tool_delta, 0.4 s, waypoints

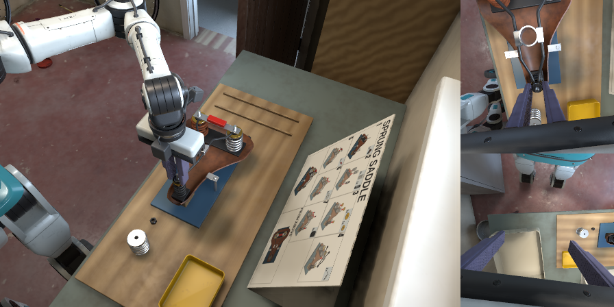R -385 481 163, 0 100 0, 61 0 79, 128. L -105 714 447, 0 100 0, 89 0 -45, 21. Base. Camera 870, 2 81 58, 100 -2 0

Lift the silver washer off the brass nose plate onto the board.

R500500500 L500500502500500500491 B500500500
